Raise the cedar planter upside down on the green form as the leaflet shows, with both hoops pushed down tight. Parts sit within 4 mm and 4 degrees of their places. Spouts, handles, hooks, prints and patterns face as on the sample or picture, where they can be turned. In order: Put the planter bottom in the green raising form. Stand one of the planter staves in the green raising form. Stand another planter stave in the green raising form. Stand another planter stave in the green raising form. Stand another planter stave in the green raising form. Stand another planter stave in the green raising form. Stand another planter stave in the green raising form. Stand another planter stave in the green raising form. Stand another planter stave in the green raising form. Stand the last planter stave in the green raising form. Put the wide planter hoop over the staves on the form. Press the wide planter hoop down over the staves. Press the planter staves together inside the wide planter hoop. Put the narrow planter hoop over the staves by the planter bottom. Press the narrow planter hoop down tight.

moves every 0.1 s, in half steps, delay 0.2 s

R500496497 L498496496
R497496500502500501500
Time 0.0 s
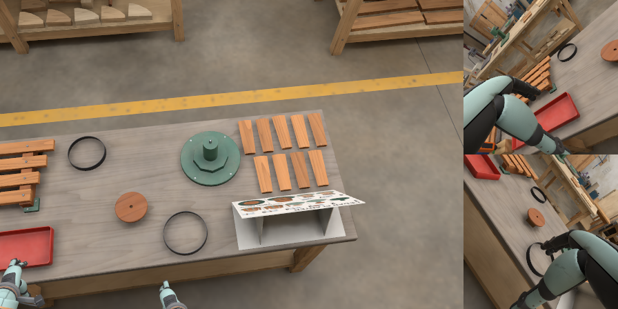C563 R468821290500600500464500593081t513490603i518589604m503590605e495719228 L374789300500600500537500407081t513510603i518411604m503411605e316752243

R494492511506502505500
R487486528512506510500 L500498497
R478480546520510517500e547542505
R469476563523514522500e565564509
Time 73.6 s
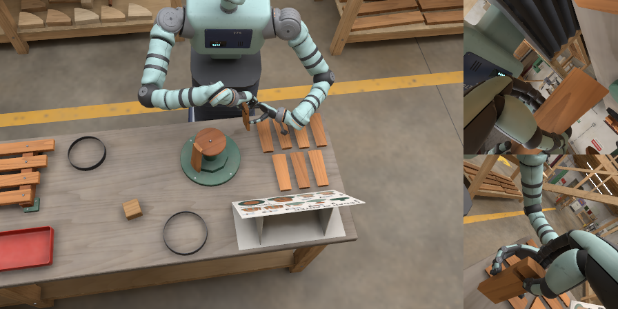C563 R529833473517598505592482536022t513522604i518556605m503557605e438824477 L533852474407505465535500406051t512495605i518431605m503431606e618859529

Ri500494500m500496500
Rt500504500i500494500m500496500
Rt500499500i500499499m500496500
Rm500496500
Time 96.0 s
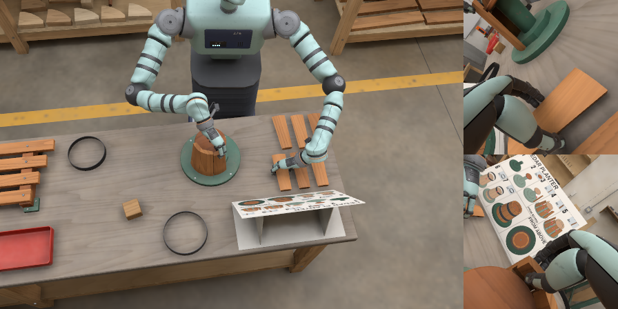C563 R504842427511597478554475420011t514528605i518551605m504550605e423832484 L570882427497600499599503515054t513494605i517427606m504428605e616826496

R495498506497500497500t500499500i500501500m500501500 Lt500501500i500505500m500500499
Rt500499500i500501500m500501500 Li500501500
Rt500498500i500502500m500502500 Lt500498500m500501500
Rt500498500i500502500m500502500 Lt500496500m500502500
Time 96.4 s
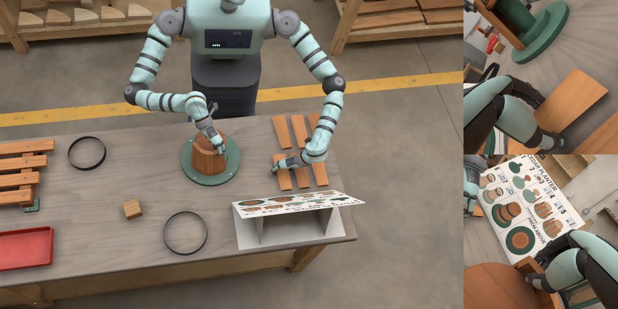C563 R503842428513596476554473420013t514526605i518553605m504551605e422833486 L570882427497600499599503515051t513495605i517431606m504431605e616826496

R500494503t500494499i500506500m500506500
R497472510t499493499i500507500m500507500 Lt500497500
R496450517500496500500t499495500i500504501 L499492502i500501500
R505454525500484500500 L499466504
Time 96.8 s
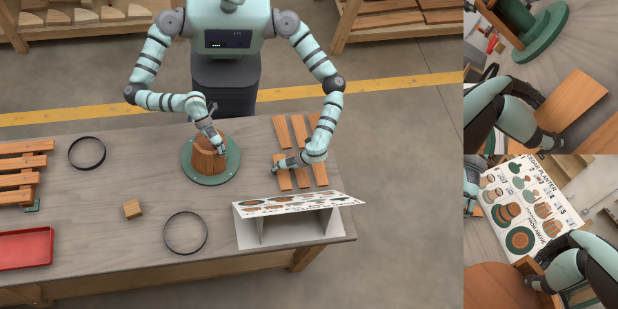C563 R503841428513596476554473420021t514522604i518557605m504556605e422832485 L570882427497600499599503515050t513494605i517431606m504431605e616826496

R517468530500472500500 L498440509497502500500
R523478532498466499500 L493428521486508504500
R524484530498466499500 L486428533478516508500e538474529
R523488529501466498500i500501500 L484444539474518510500
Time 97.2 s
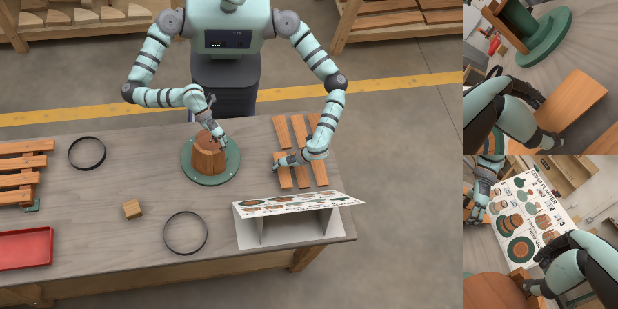C563 R506833433516596477565472429029t513518605i518560606m504560605e421828484 L569873428496600497599504513050t513494605i517431606m503431605e621822498

R524488527501464498500 L483462540473520511500
R526488529501464498500 L483476540470520511500
R524490527501466498500 L483484540470520511500
R524490527501466498500 L483486543473520511500
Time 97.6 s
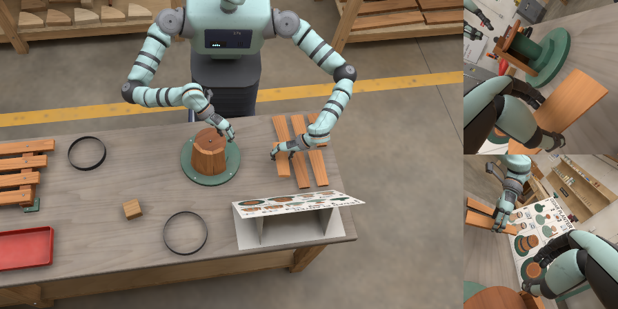C563 R512831439522596483581472449029t513518605i518560606m504560605e422827483 L566862435487597477599512497050t513494605i517431606m503431605e629821507

R524490527500466497500 L483490543473520511500
R524490530500464497500 L483492540470520511500
R523492529500464500500 L481490539470520511500
R524492527500466500500 L481490539471520510500
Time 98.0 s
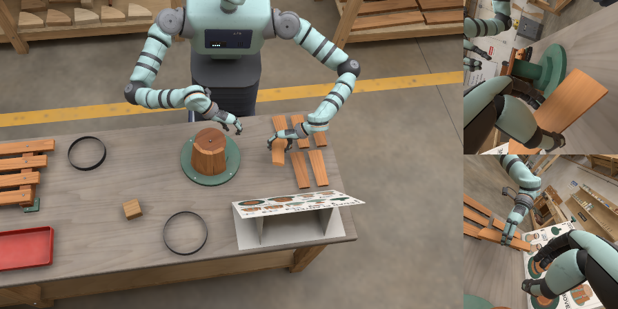C563 R518829445527596490591471472029t513518605i518560606m504560605e426827481 L562860443474588459596518479050t513494605i517431606m503431605e634825516

R524494527501466498500 L483492540471520510500
R524494527501466498500 L483492540473518511500
R526492529501466498500 L481492539473518511500
R526492529501466498500 L482492537471520510500
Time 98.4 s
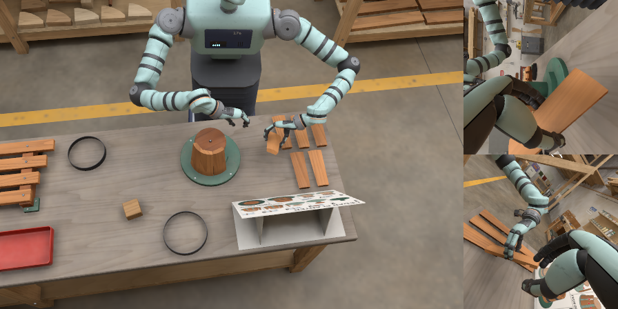C563 R524828451530595498595470498029t513518605i518560606m504560605e432827479 L558858451461574446590519461050t513494605i517431606m504431605e636831525

R524494527500466500500 L482492537471520510500
R524496527500466500500 L481492539470520511500
R526494529500464500500 L481492539470520511500
R524494530501464498500 L482492537471520510500
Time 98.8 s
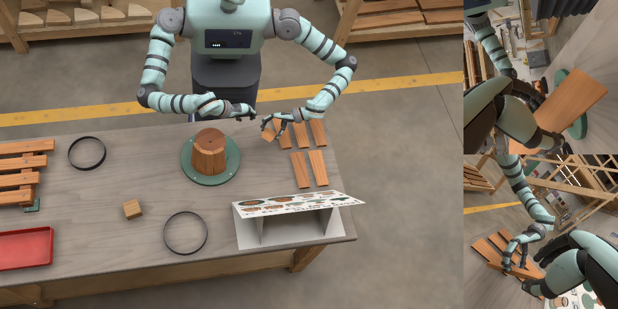C563 R530827457529595506593470523029t513518605i518560606m504560605e440825477 L554856459446557438581516444050t513494605i517431606m504431605e635839533

R524494527501466498500 L481492536471520510500e488528524
R524496527500466500500 L482492534471518510500
R524496527500468500500 L482492534474516510500
R519496524500474500500 L484494529479514506500
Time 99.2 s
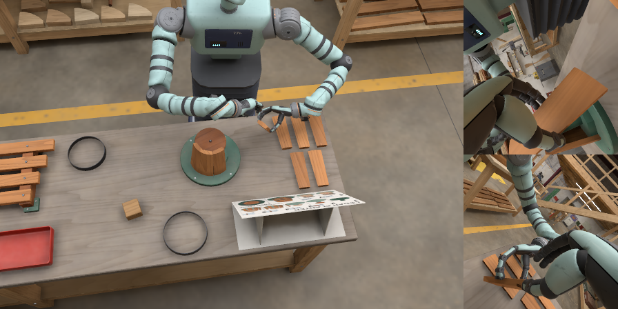C563 R536826463527595515583469547029t513518605i518560606m504560605e450822475 L550855467433537436571508430050t513494605i517431606m504431605e633846539

R513494519500480500500 L488494521483512504500
R507496511501488498500 L493496512492508504500
Lt500498500i500502500m500502500
R496498502500500500500 L496498502500500500500
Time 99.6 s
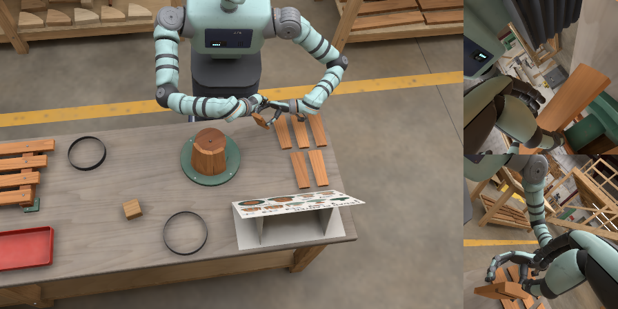C563 R540826468524595520573469561029t513518605i518560606m504560605e456820475 L547853473425524439563500423048t513492605i517431606m504432605e631850542

Lt499496500i500505500m500505500
Lt499496500i500505500
Lt500495500i500505500m500505500
Lt500496500i500506500m500505500
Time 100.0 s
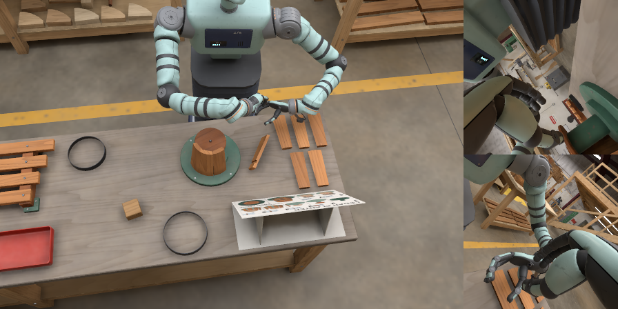C563 R540826468524595520572469562029t513518605i518560606m504560605e456820475 L547854473425524439563500422042t513489605i517435606m504436605e631850542

Lt500495500i500506500m500504500
Lt500495500i500506500m500504500
Lt500495500i500506500m500504501
Lt500495500i500506500m500504501
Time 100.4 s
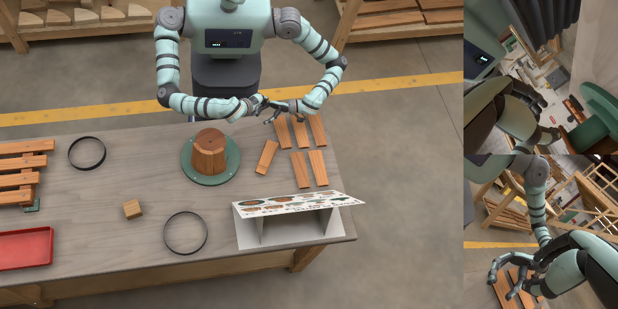C563 R540826468524595520572469562029t513518605i518560606m504560605e456820475 L547854473425524439563500422030t513484605i517442606m504441605e631850542

Lt500495500i500506500m500505500
Lt500494500i500506500m500506500
Lt500494500i500506500m500506500
Lt500494500i500507500m500506500
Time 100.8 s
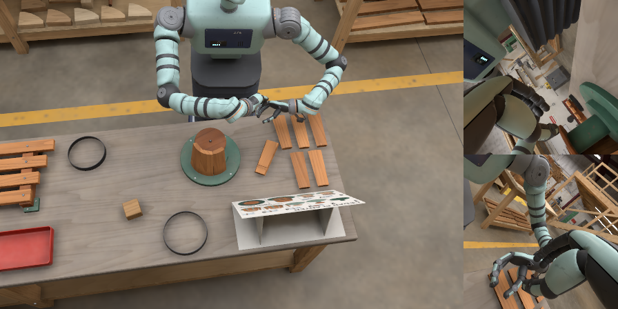C563 R540826468524595520572469562029t513518605i518560606m504560605e456820475 L547854473425524439563500422018t513479605i517449606m504447606e631850542

Lt500494499i500507499m500506499
Lt500494499m500506499
L506494508t500495500m500505500
L523488522501500498500t500496500
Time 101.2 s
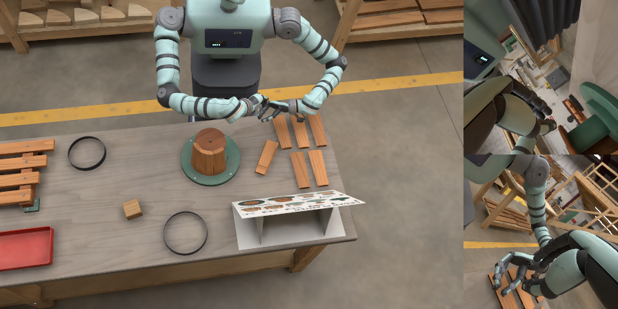C563 R540826468524595520572469562029t513518605i518560606m504560605e456820475 L547854473425524439563500422003t513471604i517457606m504454605e631850542

L529488521508496494500t500504500i500490500m500491500
L518494500519492487500t500511500i500484500m500485500
L504500483525492482500t500516500i500480500m500481500
L498502475528492482500t500518500i500481500m500481500
